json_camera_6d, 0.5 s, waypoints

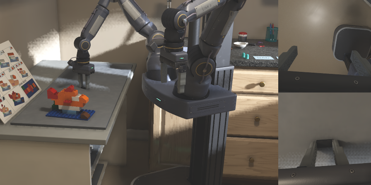R -289 -35 1851, 0 94 34, -87 -17 47, 31. L 115 -29 1219, -1 94 34, -41 -32 86, 110. Base. Camera 632, 1 -94 -34
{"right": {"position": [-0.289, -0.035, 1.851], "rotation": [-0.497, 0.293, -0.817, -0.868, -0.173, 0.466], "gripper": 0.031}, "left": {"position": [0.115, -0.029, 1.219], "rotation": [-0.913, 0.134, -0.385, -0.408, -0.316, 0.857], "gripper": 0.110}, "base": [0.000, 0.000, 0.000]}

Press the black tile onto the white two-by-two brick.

{"right": {"position": [-0.279, -0.077, 1.740], "rotation": [-0.752, 0.224, -0.620, -0.659, -0.266, 0.703], "gripper": 0.001}, "left": {"position": [0.114, -0.029, 1.219], "rotation": [-0.913, 0.133, -0.385, -0.408, -0.316, 0.857], "gripper": 0.110}, "base": [0.000, 0.000, 0.000]}
